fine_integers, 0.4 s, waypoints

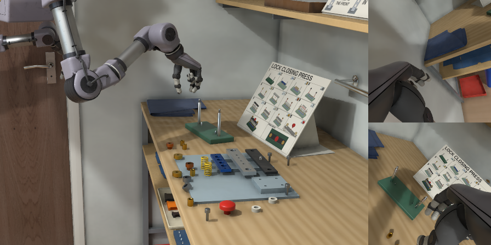R 449 -330 218, -1 -1 -100, 100 0 -1, 39, tips 15 20 124, 23 74 126, 5 74 125, -11 40 66, -27 38 59. L 320 340 175, 0 0 -100, -100 0 0, 96, tips 15 12 123, 26 -105 124, 5 -106 125, -16 -106 122, -40 -102 103. Base. Camera -569 -1768 589, 55 79 -27, 82 -57 1
44863,-33033,21825,22159,22268,-143,3870,1536,2002,12428,2289,7382,12567,500,7363,12490,-1128,3991,6621,-2705,3766,5949,32026,33995,17468,-22200,22208,1,9600,1502,1200,12308,2592,-10545,12443,500,-10621,12529,-1612,-10637,12167,-3973,-10204,10318,0,0,0

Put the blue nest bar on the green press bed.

43359,-45642,13810,24587,19237,130,3907,1539,1996,12428,2291,7446,12503,500,7372,12494,-1123,3990,6542,-2707,3766,5987,32007,33995,17467,-22203,22204,0,9600,1500,1195,12309,2592,-10541,12444,500,-10617,12531,-1612,-10639,12166,-3972,-10202,10319,2,-16,-1
